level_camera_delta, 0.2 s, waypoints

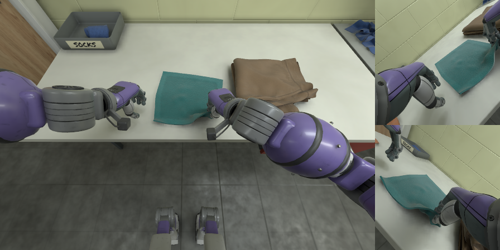R 82 410 264, -4 98 17, -24 -18 96, 0, tips 15 39 126, 22 52 126, 5 51 125, -13 47 122. L -157 388 266, 3 99 13, -23 13 -96, 31, tips 15 -24 125, 21 -71 125, 4 -70 126, -13 -71 122. Base. Head 0 62. Camera 1251, 0 88 47, 100 0 0

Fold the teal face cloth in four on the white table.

R500500500500500500500t506544475i496472486m500487494r500500500 L526508495497499500495t500499500i500502500m500502500r500502500 B500500500
